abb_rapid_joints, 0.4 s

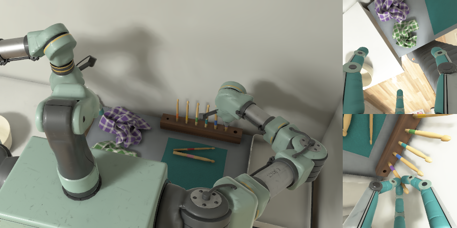R joints 66 39 -80 92 69 -80 81, 632 -219 137, 50 0 -87, 87 1 50, 5, tips 0 -7 145, 11 5 146, -11 5 146. L joints 90 50 -78 126 -126 124 -57, 397 218 317, 0 0 -100, 0 -100 0, 142, tips 0 82 147, 71 -41 147, -71 -41 147. Torso joints 471. Camera -302 -239 1205, 63 15 -76, 24 -97 0
T_ROB_R: MoveAbsJ [65.8,38.7,-79.8,92.2,68.9,-80.5,81.0], vmax, fine, tool0;
T_ROB_R: g_MoveTo 4.7;
T_ROB_R: Set_thumb [0.0,-6.6,145.2];
T_ROB_R: Set_index [11.3,5.0,146.5];
T_ROB_R: Set_middle [-10.9,5.1,146.2];
T_ROB_L: MoveAbsJ [90.3,49.8,-77.9,125.5,-126.1,124.2,-56.9], vmax, fine, tool0;
T_ROB_L: g_MoveTo 142.1;
T_ROB_L: Set_thumb [0.0,82.0,146.6];
T_ROB_L: Set_index [71.1,-41.0,146.5];
T_ROB_L: Set_middle [-71.1,-41.0,146.5];
Set_torso [470.6];

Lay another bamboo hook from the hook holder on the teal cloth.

T_ROB_R: MoveAbsJ [70.0,39.8,-80.9,94.9,73.2,-83.5,82.9], vmax, fine, tool0;
T_ROB_R: g_MoveTo 0.0;
T_ROB_R: Set_thumb [0.0,-3.6,143.8];
T_ROB_R: Set_index [2.9,1.8,142.5];
T_ROB_R: Set_middle [-2.0,2.0,142.1];
